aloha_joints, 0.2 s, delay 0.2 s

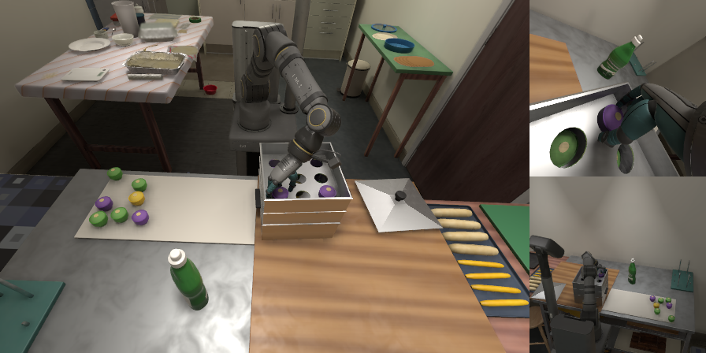R joints -16 29 9 80 -44 72 98, 550 91 1057, 0 0 -100, 50 -87 0, 37, tips 12 5 104, 12 73 105, 5 37 58. Torso joints 580. Base. Camera 959 38 1554, -69 2 -73, -2 100 4
[-0.271, 0.511, 0.163, 1.393, -0.759, 1.262, 1.707, 0.45, 0.012, 0.005, 0.104, 0.012, 0.073, 0.105, 0.005, 0.037, 0.058, 0.580, 0.000, 0.000, 0.000]

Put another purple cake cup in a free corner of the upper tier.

[-0.271, 0.491, 0.166, 1.358, -0.747, 1.305, 1.671, 0.47, 0.013, 0.005, 0.104, 0.012, 0.073, 0.105, 0.005, 0.037, 0.062, 0.580, 0.000, 0.000, 0.000]
